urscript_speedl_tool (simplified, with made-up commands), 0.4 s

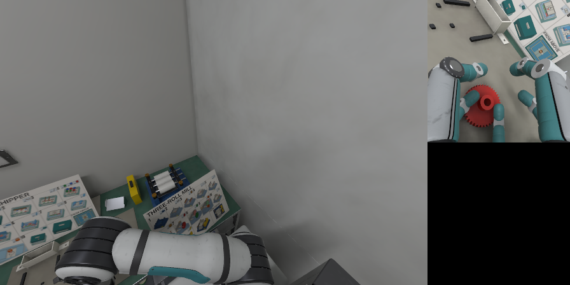R -603 840 201, -79 46 40, 55 27 79, 62, tips 0 -39 147, 37 -12 147, 23 32 147, -23 32 147, -37 -12 147. Base. Camera 905, 0 60 80, 100 0 0

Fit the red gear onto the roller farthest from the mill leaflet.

speedl(in_tool([-0.016, 0.006, 0.006, 0.00, 0.00, 0.00]), a=5)
rq_move(174)
set_thumb([0.000, 0.019, 0.000])
set_index([-0.019, 0.006, 0.000])
set_middle([-0.010, -0.014, 0.000])
set_ring([0.011, -0.015, 0.000])
set_little([0.016, 0.005, -0.001])
set_base([0.000, 0.000, 0.000])
